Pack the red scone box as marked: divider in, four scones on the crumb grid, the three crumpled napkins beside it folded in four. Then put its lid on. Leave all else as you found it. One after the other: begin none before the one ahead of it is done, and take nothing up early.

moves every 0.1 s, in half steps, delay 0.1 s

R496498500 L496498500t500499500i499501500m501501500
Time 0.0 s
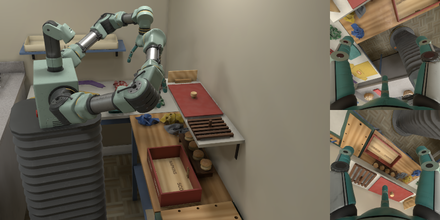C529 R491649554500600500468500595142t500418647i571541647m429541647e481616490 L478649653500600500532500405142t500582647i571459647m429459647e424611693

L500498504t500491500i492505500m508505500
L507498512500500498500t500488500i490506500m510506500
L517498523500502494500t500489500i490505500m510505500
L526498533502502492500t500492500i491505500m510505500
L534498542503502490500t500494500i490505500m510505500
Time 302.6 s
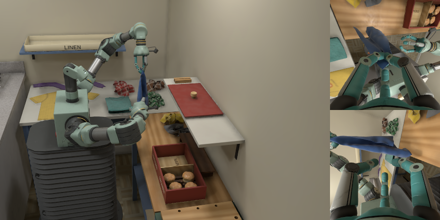C529 R472721663496531595467589470036t500474647i523513646m477513647e466686540 L473684707507594466566470431000t500504648i506495648m492496649e414664753

R496498502500502500500t500501500i499499500m501500500
R496500504500506502500
R494502508502510504500
R495506512502516506500
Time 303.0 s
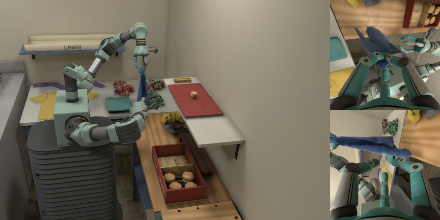C529 R472721664498531595465589471034t500475647i522513646m478513647e465684541 L473684707507594466566470431000t500504648i506495648m492496649e414664753

R495506516504520506500e509492524
R495508522504524508500e516494531
R495510526505526510500e520494541
R498512530503528510500e527496551
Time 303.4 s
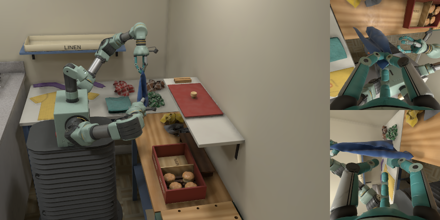C529 R472723668510528595458588478034t500475647i522513646m478513647e468682545 L473684707507594466566470431000t500504648i506495648m492496649e414664753

R498512532503528510500e527494559
R500512534505528510500e530496564
R502514536505528510500e530498572
R504512538505528510500
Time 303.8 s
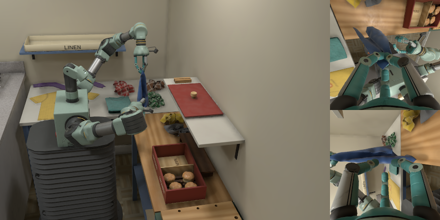C529 R473725673522528594450586486034t500475647i522513646m478513647e471681553 L473684707507594466566470431000t500504648i506495648m492496649e414664753

R504512540505528510500
R504512542505528510500
R507514544504524508500
R511514545502516504500
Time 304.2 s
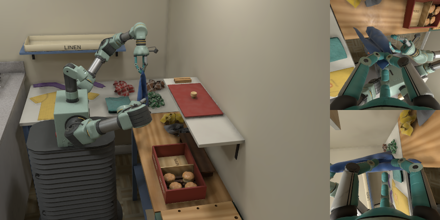C529 R474728681537527589443582498034t500475647i522513646m478513647e477681570 L473684707507594466566470431000t500504648i506495648m492496649e414664753

R515514547
R519512549500504500500
R521512547
R518510541e516526535
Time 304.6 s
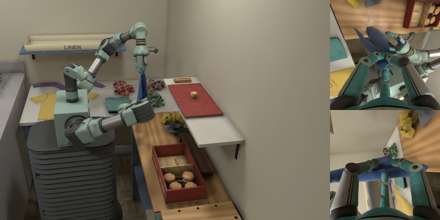C529 R477731688540527588443582501034t500475647i522513646m478513647e479682578 L473684707507594466566470431000t500504648i506495648m492496649e414664753

R516508535e514526527 L498498498
R511506525e511520519
R507502518e507514514
Re502506506
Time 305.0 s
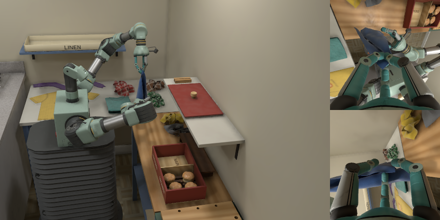C529 R481733695540527587443582501034t500475647i522513646m478513647e482686585 L473684707507594466566470431000t500504648i506495648m492496649e414664753

hold
R498498498
hold
hold
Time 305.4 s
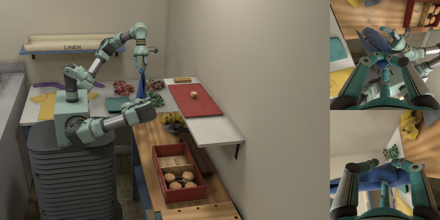C529 R481733695540527588443582501034t500475647i522513646m478513647e482686585 L473684707507594466566470431000t500504648i506495648m492496649e414665753

hold
hold
R500496496
hold
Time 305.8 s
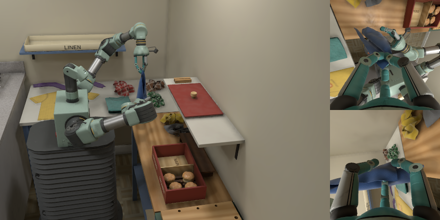C529 R481733695540527588443582501034t500475647i522513646m478513647e482686585 L473684707507594466566470431000t500504648i506495648m492496649e414665753

hold
R498498496
hold
hold
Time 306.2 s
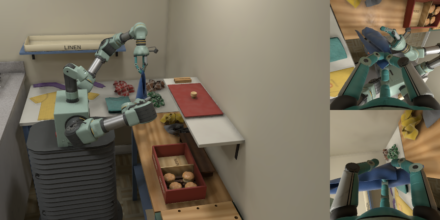C529 R481733695540527588443582501034t500475647i522513646m478513647e482686585 L473684707507594466566470431000t500504648i506495648m492496649e414665753

hold
hold
hold
hold
